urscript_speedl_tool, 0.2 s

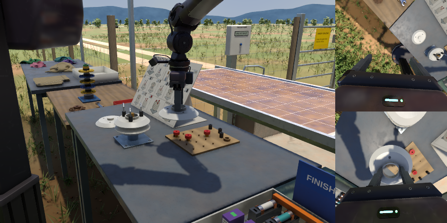R 37 269 874, 0 100 0, 16 0 99, 50. L -526 -4 1222, 0 100 0, 94 0 -34, 110. Base. Camera 440, 0 32 95, 100 0 0

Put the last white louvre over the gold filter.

speedl(in_tool([0.250, 0.083, -0.064, -0.01, -0.02, 0.47]), a=5) # right
rq_move(148) # right
speedl(in_tool([0.000, 0.000, 0.000, 0.00, 0.00, 0.00]), a=5) # left
rq_move(0) # left
set_base([0.000, 0.000, 0.00])
